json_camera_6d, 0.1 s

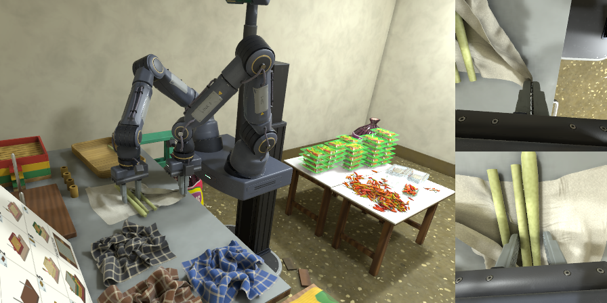R -329 156 1093, -7 92 39, -76 20 -61, 37. L -153 133 1101, -7 92 39, 83 -17 53, 2. Base. Camera 1390, 7 -92 -39
{"right": {"position": [-0.329, 0.156, 1.093], "rotation": [0.642, 0.342, -0.687, -0.764, 0.202, -0.613], "gripper": 0.037}, "left": {"position": [-0.153, 0.133, 1.101], "rotation": [-0.554, -0.364, 0.749, 0.830, -0.166, 0.533], "gripper": 0.002}, "base": [0.000, 0.000, 0.000]}

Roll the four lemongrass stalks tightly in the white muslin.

{"right": {"position": [-0.329, 0.156, 1.093], "rotation": [0.642, 0.342, -0.687, -0.764, 0.202, -0.613], "gripper": 0.033}, "left": {"position": [-0.153, 0.133, 1.101], "rotation": [-0.554, -0.364, 0.749, 0.830, -0.166, 0.533], "gripper": 0.003}, "base": [0.000, 0.000, 0.000]}
